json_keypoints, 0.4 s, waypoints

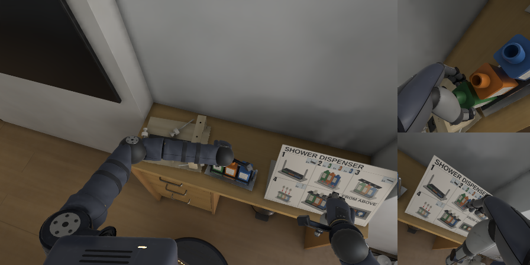R 430 -350 1143, 0 0 -100, 100 0 0, 96, tips 15 -12 123, 21 106 124, 4 106 125, -13 107 122, -28 104 102. L 549 40 940, -20 22 -95, -98 -9 19, 45, tips 15 -15 125, 24 -75 125, 6 -76 125, -10 -43 56, -22 -42 51. Base. Camera 157 -108 1995, 40 24 -89, 42 -90 -6
{"right": {"points": [429.7, -349.7, 1262.8, 371.7, -349.8, 1142.8, 487.7, -349.8, 1142.8], "thumb": [15.0, -12.0, 123.1], "index": [21.1, 105.7, 124.2], "middle": [4.0, 106.3, 125.3], "ring": [-12.5, 106.7, 121.6], "little": [-28.1, 104.4, 102.2]}, "left": {"points": [573.2, 13.7, 1054.9, 517.1, 37.3, 946.5, 580.8, 43.0, 934.3], "thumb": [14.6, -15.4, 124.5], "index": [24.0, -75.4, 125.3], "middle": [6.2, -75.6, 125.4], "ring": [-10.2, -42.8, 56.0], "little": [-21.8, -41.6, 50.9]}, "base": [0.0, 0.0, 0.000]}

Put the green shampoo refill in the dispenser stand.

{"right": {"points": [430.0, -349.9, 1262.7, 372.0, -350.0, 1142.7, 488.0, -349.9, 1142.7]}, "left": {"points": [573.2, 13.3, 1053.4, 512.6, 36.4, 945.8, 585.0, 43.0, 931.9], "thumb": [15.2, -10.6, 124.5], "index": [24.1, -80.5, 125.3], "middle": [6.2, -80.8, 125.4], "ring": [-10.5, -42.3, 55.8], "little": [-21.4, -41.6, 50.8]}, "base": [-0.2, 0.0, 0.000]}
